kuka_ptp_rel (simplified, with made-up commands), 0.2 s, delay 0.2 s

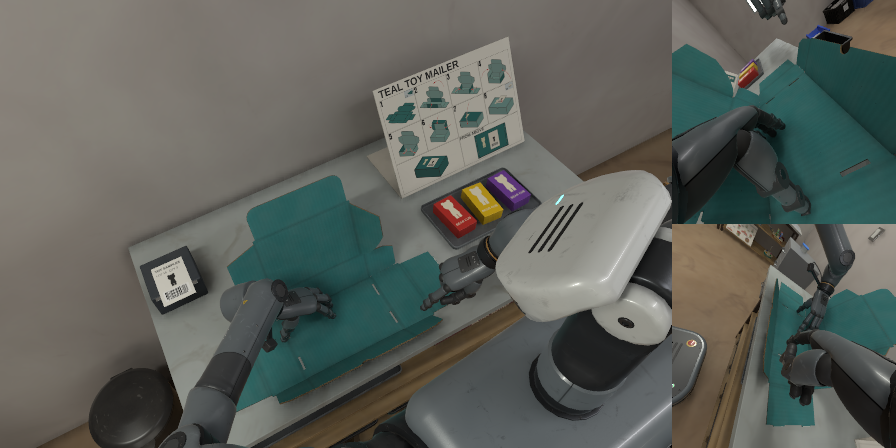R joints 18 93 -66 143 37 -27 12, 343 -195 122, 3 -10 -100, 46 88 -7, 0, tips 34 82 89, 31 122 115, 6 31 96, -12 30 96. L joints 39 41 -60 84 90 -50 -61, 520 82 17, 2 -3 -100, 2 100 -3, 96, tips 17 13 122, 29 -107 123, 6 -107 125, -18 -107 121. Torso joints 743. Base. Camera -2 252 1074, 54 -28 -79, -54 -84 -7

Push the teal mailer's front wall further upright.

R: PTP_REL {A1 2.93, A2 -11.80, A3 -4.18, A4 -1.77, A5 -4.05, A6 -13.29, A7 6.51}
R: SET_thumb({thumb_x 0.0, thumb_y -0.1, thumb_z -1.0})
R: SET_index({index_x 0.1, index_y 1.5, index_z -0.4})
R: SET_middle({middle_x 0.0, middle_y 0.4, middle_z -2.1})
R: SET_ring({ring_x 0.2, ring_y -1.1, ring_z -3.6})
L: PTP_REL {A1 -0.03, A2 -0.04, A3 -0.02, A4 -0.06, A5 -0.02, A6 0.04, A7 -0.04}
L: SET_thumb({thumb_x -0.2, thumb_y -0.8, thumb_z 1.1})
